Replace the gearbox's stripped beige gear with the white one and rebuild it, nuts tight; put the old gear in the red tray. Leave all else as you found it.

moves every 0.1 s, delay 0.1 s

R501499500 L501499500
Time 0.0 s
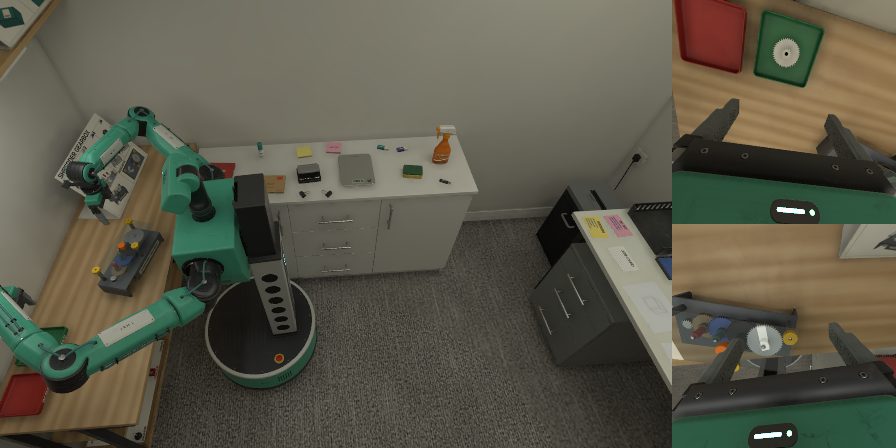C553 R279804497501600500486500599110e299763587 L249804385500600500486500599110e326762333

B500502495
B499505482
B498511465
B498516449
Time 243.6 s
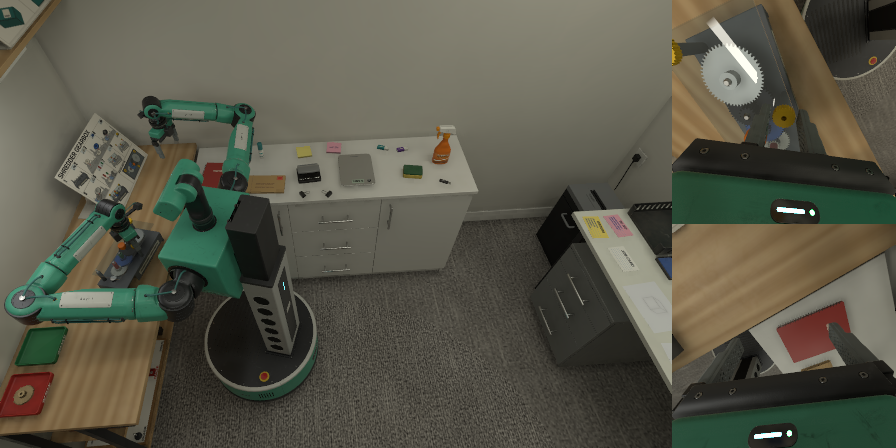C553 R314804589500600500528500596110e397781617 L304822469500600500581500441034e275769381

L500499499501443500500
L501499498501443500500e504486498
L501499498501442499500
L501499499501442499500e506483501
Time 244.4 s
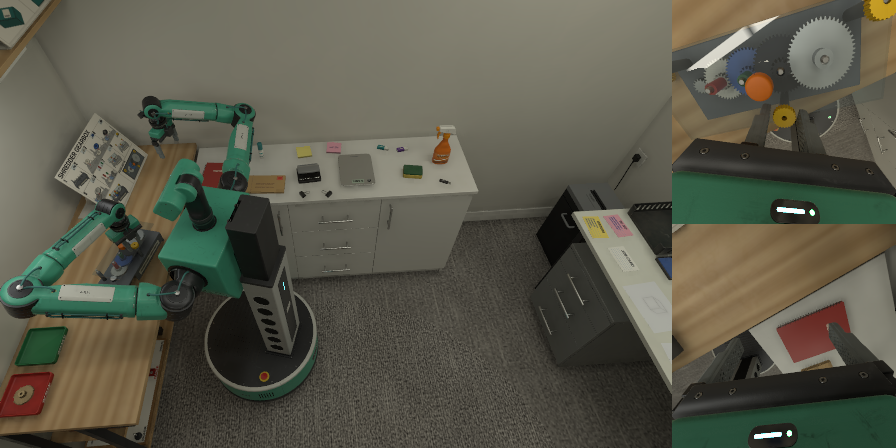C553 R314804589500600500528500596110e397781617 L304822469500600500551500586034e279756381

L501499499501442500500
L501499499501442500500e508483502
L501499499501443500500
L501499499500452500500e508483503
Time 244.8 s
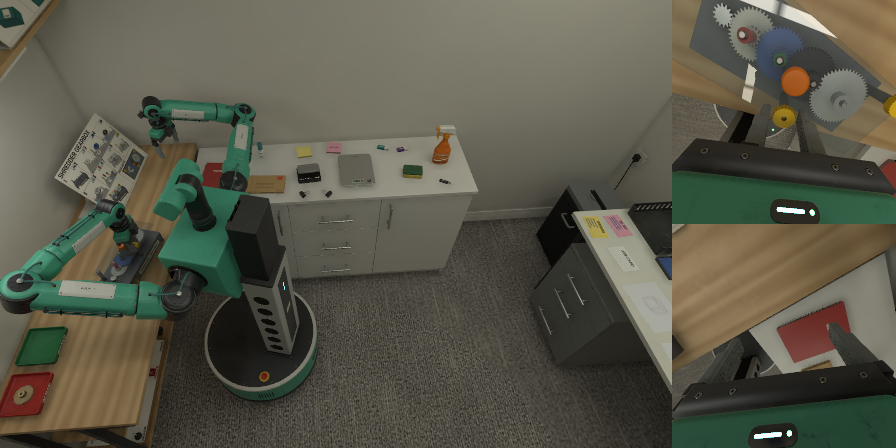C553 R314804589500600500528500596110e397781617 L304822469500600500471500596034e282748381

L501499499500467500500
L501499499501482500500
hold
hold
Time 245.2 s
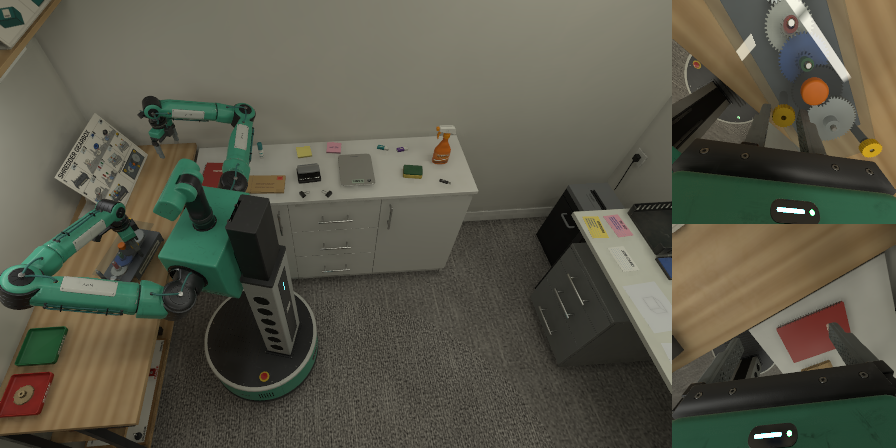C553 R314804589500600500528500596110e397781617 L304822469500600500434500575034e285743382

L500499499500500500500
L501499499500500500466
hold
hold
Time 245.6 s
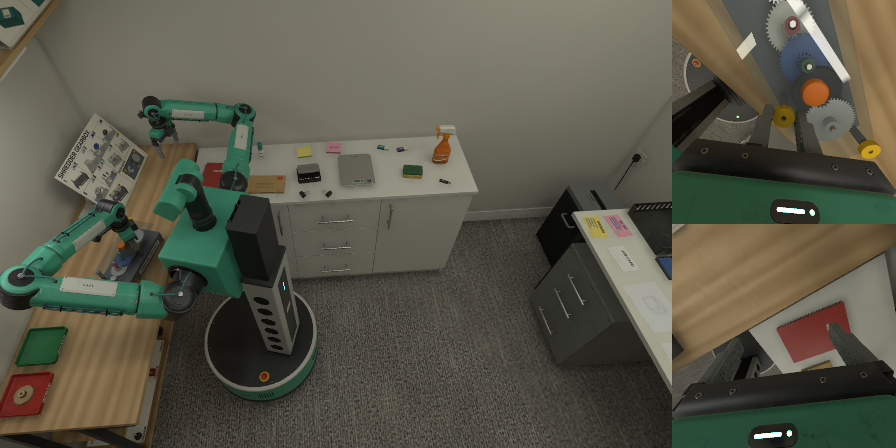C553 R314804589500600500528500596110e397781617 L304822469500600500434500575027e285743381

hold
L501500499500512500500
L501500499500534500500
L501500499500551500500e492517499
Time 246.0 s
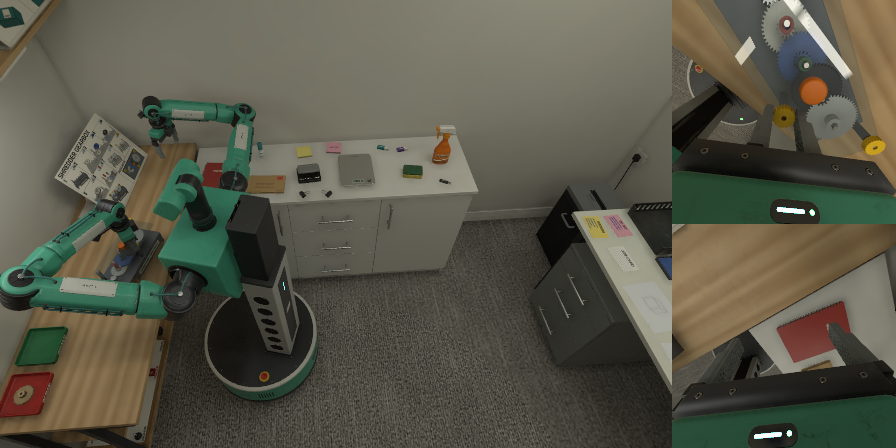C553 R314804589500600500528500596110e397781617 L304822469500600500443500582026e285744381

L501500499499557500500
L501500499499557500500
L501500499499556500500
L501500499500556500500e493517500
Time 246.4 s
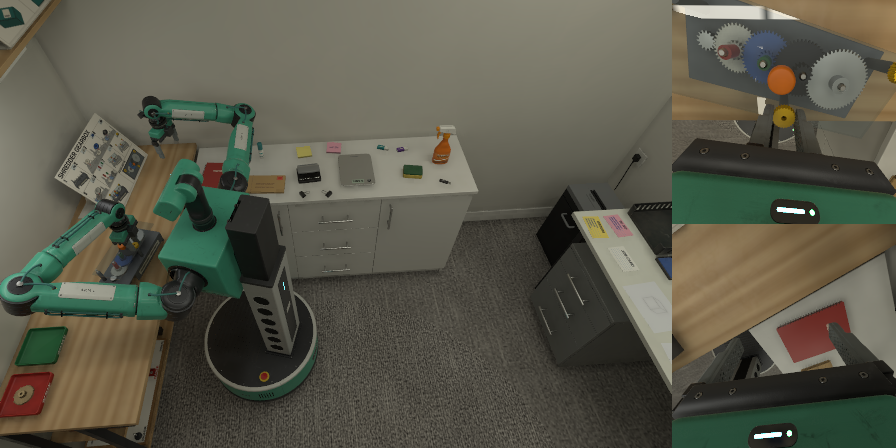C553 R314804589500600500528500596110e397781617 L304822469500600500521500598026e281751381

L501499498499557500500
L501499498499557500500
L501500498499557500500
L501500498499557501500e494516502
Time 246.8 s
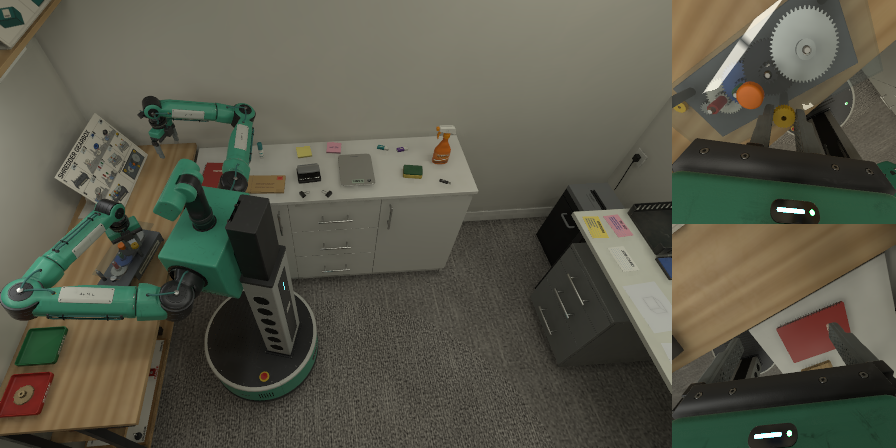C553 R314804589500600500528500596110e397781617 L304822469500600500586500552026e278759380

L500500498500557501500
L500500498500557501500e496514501
L500499498499557501500
L500499498499556501500
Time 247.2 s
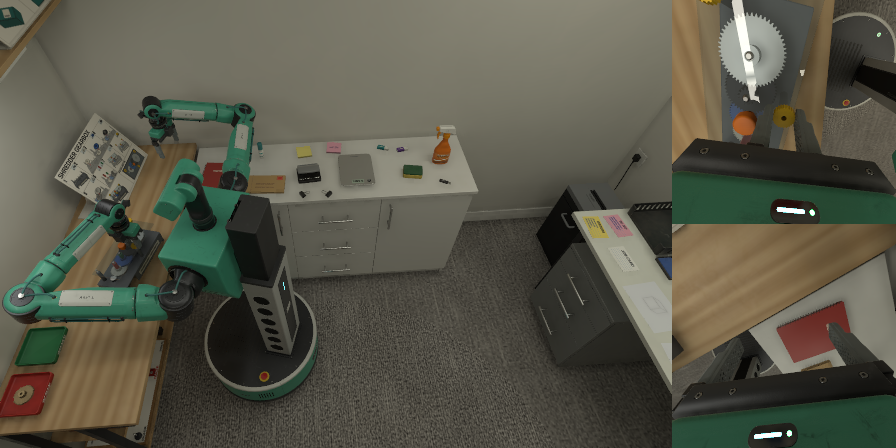C553 R314804589500600500528500596110e397781617 L304822469500600501596500472026e276765381

L500499498499557501500e497511504
L500499498500557501500
L500500498500557501500
L500499498500557501500
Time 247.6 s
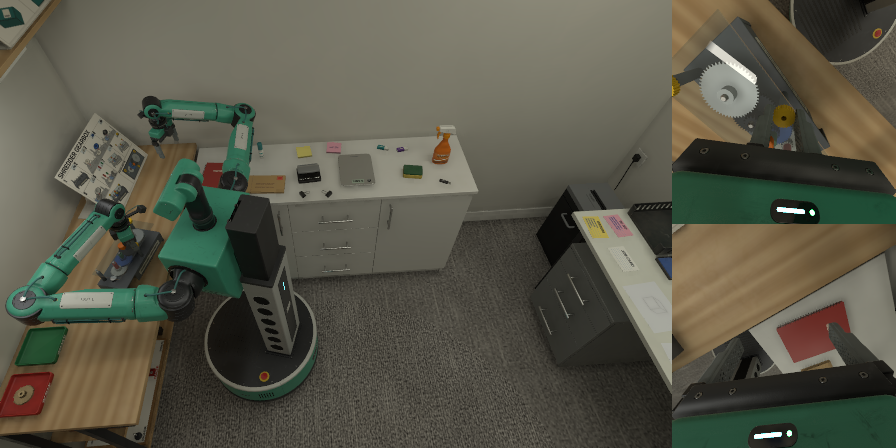C553 R314804589500600500528500596110e397781617 L305822469500600500545500411026e275771381

L500499498500556501500e498511503
L500499498500556501500
L500499499500557501500
L500499499500557501500e498511502
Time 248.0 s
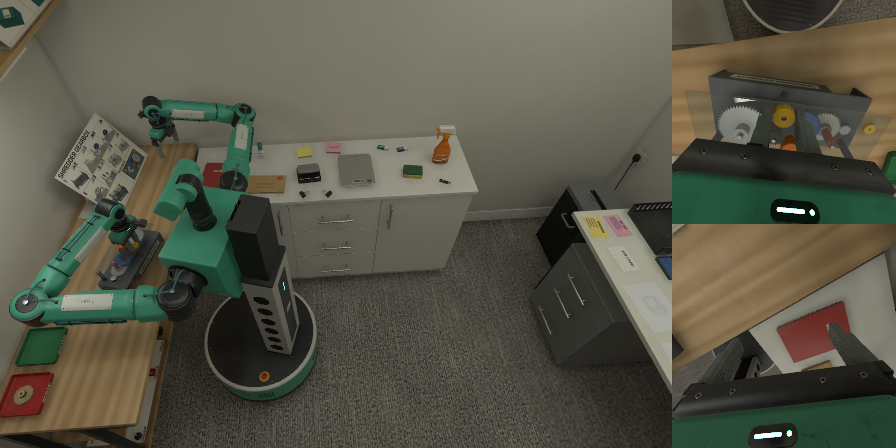C553 R314804589500600500528500596110e397781617 L305822469500600500465500406026e274776382

L500500499500557500500
L500500499500550500500
L500499499500537501500
L500499499500523501500
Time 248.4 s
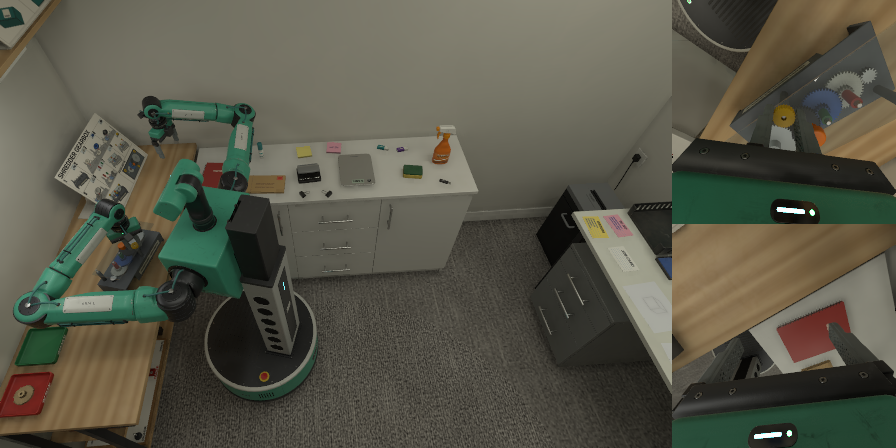C553 R314803589500600500528500596110e397781617 L304822469500600500411500455026e273781383

hold
L500499499500502500500
hold
hold
L500499499500500500510
